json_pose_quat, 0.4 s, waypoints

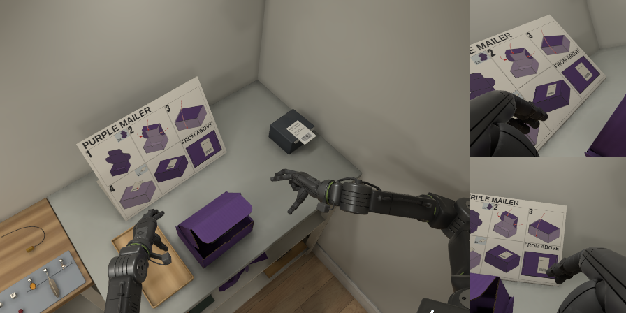R 532 -120 218, 24 57 -79, 97 -11 21, 81, tips 13 -11 103, 20 89 104, 5 90 105, -8 34 56, -18 33 50. L 637 201 128, 12 -42 -90, -92 30 -26, 81, tips 13 10 103, 18 -89 104, 3 -90 105, -11 -91 102, -24 -88 85. Base. Camera 202 247 1101, 47 -30 -83, -50 -86 2
{"right": {"position": [0.532, -0.120, 0.218], "rotation": [0.130, -0.684, -0.653, -0.298], "gripper": 0.081, "thumb": [0.013, -0.011, 0.103], "index": [0.020, 0.089, 0.104], "middle": [0.005, 0.090, 0.105], "ring": [-0.008, 0.034, 0.056], "little": [-0.018, 0.033, 0.050]}, "left": {"position": [0.637, 0.201, 0.128], "rotation": [0.071, 0.554, -0.803, 0.210], "gripper": 0.081, "thumb": [0.013, 0.010, 0.103], "index": [0.018, -0.089, 0.104], "middle": [0.003, -0.090, 0.105], "ring": [-0.011, -0.091, 0.102], "little": [-0.024, -0.088, 0.085]}, "base": [0.000, 0.000, 0.000]}

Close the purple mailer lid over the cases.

{"right": {"position": [0.537, -0.093, 0.218], "rotation": [0.133, -0.673, -0.675, -0.273], "gripper": 0.068, "thumb": [0.013, 0.004, 0.105], "index": [0.020, 0.079, 0.105], "middle": [0.005, 0.080, 0.105], "little": [-0.017, 0.033, 0.051]}, "left": {"position": [0.633, 0.184, 0.111], "rotation": [0.071, 0.543, -0.815, 0.187], "ring": [-0.011, -0.090, 0.103], "little": [-0.024, -0.088, 0.086]}}
